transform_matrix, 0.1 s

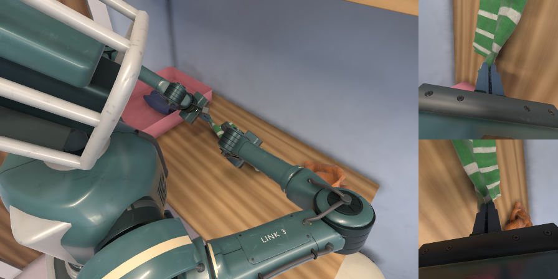R 477 16 879, 60 13 -79, 78 9 62, 2. L 446 267 877, 61 2 -79, -79 -10 -61, 2. Base. Camera 78 -320 1475, 38 58 -72, 85 -53 2
right matrix: -0.153 0.782 0.604 0.477 0.987 0.095 0.127 0.016 0.042 0.616 -0.787 0.879; gripper: 0.002
left matrix: 0.093 -0.787 0.610 0.446 -0.995 -0.099 0.024 0.267 0.041 -0.610 -0.792 0.877; gripper: 0.002
base: 0.000 0.000 0.000

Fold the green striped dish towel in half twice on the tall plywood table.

right matrix: -0.152 0.783 0.604 0.462 0.987 0.091 0.130 0.014 0.046 0.616 -0.787 0.856; gripper: 0.000
left matrix: 0.093 -0.788 0.609 0.430 -0.995 -0.099 0.024 0.265 0.041 -0.608 -0.793 0.855; gripper: 0.000
